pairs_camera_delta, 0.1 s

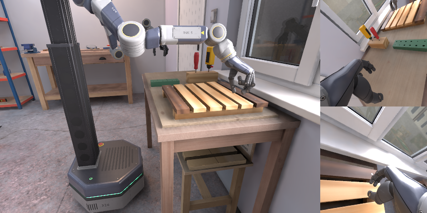R 318 -66 680, 3 92 38, 94 10 -32, 18, tips 15 29 125, 24 62 125, 6 62 125, -10 40 66, -22 39 59. L -2 -396 1275, 2 92 38, -89 -16 42, 68, tips 15 -5 125, 24 -88 125, 6 -88 125, -10 -41 66, -21 -39 59. Base. Camera 1065, -2 -92 -39

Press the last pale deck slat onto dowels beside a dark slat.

R: position x=-9 y=-20 z=+43 rotation rx=-0.1 ry=-0.1 rz=+0.0 grip=-1 thumb thumb_x=+0 thumb_y=+1 thumb_z=+0 index index_x=+0 index_y=+0 index_z=+0 middle middle_x=+0 middle_y=+0 middle_z=+0 ring ring_x=+0 ring_y=+0 ring_z=+0 little little_x=+0 little_y=+0 little_z=+0 | L: position x=-1 y=+0 z=+0 rotation rx=-0.1 ry=+0.0 rz=+0.0 grip=-1 thumb thumb_x=+0 thumb_y=+1 thumb_z=+0 index index_x=+0 index_y=+0 index_z=+0 middle middle_x=+0 middle_y=+0 middle_z=+0 ring ring_x=+0 ring_y=+0 ring_z=+0 little little_x=+0 little_y=+0 little_z=+0 | base forward=+0 left=+0 turn_left=+0.0
